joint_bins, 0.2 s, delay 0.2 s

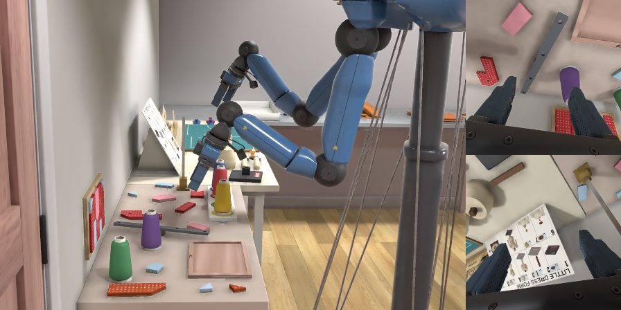R joints 10 32 106 3 -110 -4, 642 -300 324, 48 -3 -88, 7 100 0, 94. L joints 8 2 121 -5 -97 9, 505 292 173, 41 14 -90, -32 95 0, 72. Torso joints 732. Base. Camera -121 1815 646, 31 -92 -23, -95 -32 2

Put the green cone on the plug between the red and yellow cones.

128 128 128 128 128 128 255 152 137 114 138 134 108 195 128 128 128 128
